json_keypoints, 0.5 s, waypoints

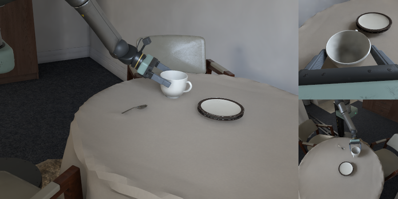R 609 -460 792, 65 -62 -44, -70 -72 0, 110. Base. Camera -193 -1518 1295, 51 76 -41, 84 -55 3
{"arm": {"points": [531.2, -384.7, 844.7, 653.8, -413.1, 792.0, 563.7, -506.3, 792.0]}, "base": [0.0, 0.0, 0.000]}

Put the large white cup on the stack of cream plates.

{"arm": {"points": [541.3, -395.4, 832.3, 663.7, -424.0, 779.6, 573.4, -517.0, 779.6]}, "base": [-0.1, 0.0, 0.000]}
